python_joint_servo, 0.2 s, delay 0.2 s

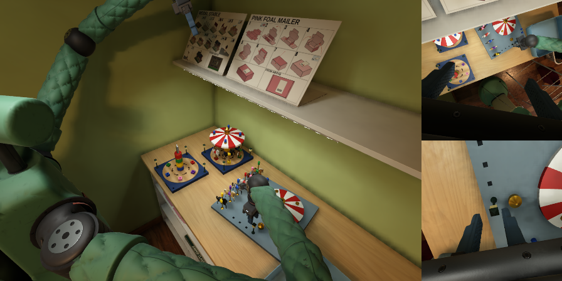R joints 102 71 -118 119 -95 73 -39, 632 -423 125, 0 1 -100, 100 -7 0, 32. L joints 131 22 -87 75 127 -95 18, 739 -33 834, 12 -33 -94, -71 -69 15, 110. Torso joints 734. Base. Camera 88 -685 968, 60 55 -58, 66 -75 -4
right.servo_j([1.777, 1.247, -2.068, 2.075, -1.663, 1.271, -0.675])
right.gripper.move(0.032)
left.servo_j([2.278, 0.391, -1.521, 1.304, 2.209, -1.656, 0.309])
left.gripper.move(0.110)
torso.move(0.734)
base.move(0.000, 0.000, 0.000)

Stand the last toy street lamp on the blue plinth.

right.servo_j([1.769, 1.252, -2.078, 2.060, -1.676, 1.258, -0.690])
left.servo_j([2.277, 0.394, -1.521, 1.308, 2.209, -1.654, 0.310])
torso.move(0.735)
